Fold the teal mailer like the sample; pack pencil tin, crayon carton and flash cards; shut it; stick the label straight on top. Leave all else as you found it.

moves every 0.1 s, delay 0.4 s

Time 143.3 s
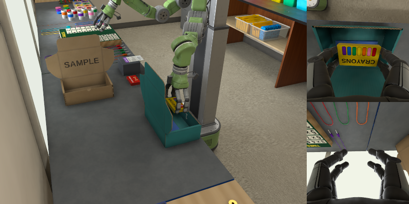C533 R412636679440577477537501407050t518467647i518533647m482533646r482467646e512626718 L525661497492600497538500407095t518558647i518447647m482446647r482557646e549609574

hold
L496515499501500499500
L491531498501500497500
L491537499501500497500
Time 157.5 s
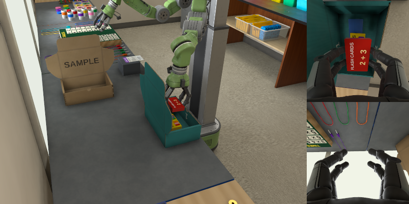C533 R412636679440577477537501407050t518467647i518533647m482533646r482467646e512626718 L525662497492600497592509538053t518534646i518465647m482465646r482534646e549606574

L499514501
L500506502
hold
hold
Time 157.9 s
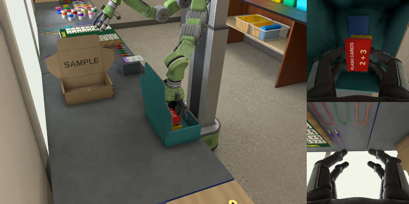C533 R412636678440577477537501407050t518467647i518533647m482533646r482467646e512626718 L521677496495600499592505539053t518534646i518465647m482465646r482534646e546610571

hold
L501500501t500495499i500507499m500507499r500493499
Lt500499500i500500501m500500501r500499500
Lt500501500i500499500m500499500r500501500
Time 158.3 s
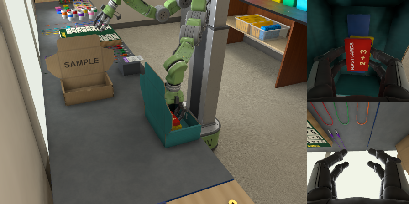C533 R412636679440577477537501407050t518467647i518533647m482533646r482467646e512626718 L521680496495600498592505538053t518534646i518465647m482465646r482534646e545611571

Lt500502500i500499500m500499500r500502500
Lt500503500i500498499m500499499r500503500
Lt500503500i500498500m500498500r500504500
Lt500505500i500495500m500495500r500507501
